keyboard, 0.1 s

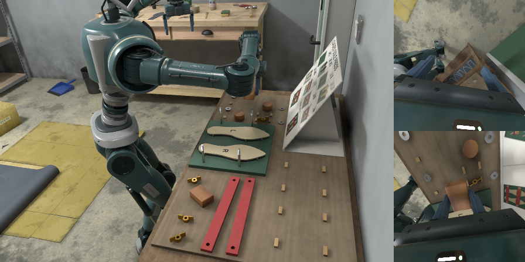R 164 593 1224, 0 100 1, 93 0 -37, 43. L -117 443 1622, -1 100 0, 97 1 22, 110. Base. Camera 730, -4 53 85, 100 8 0

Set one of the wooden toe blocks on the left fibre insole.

R> a4 r1 s27 q1 x10
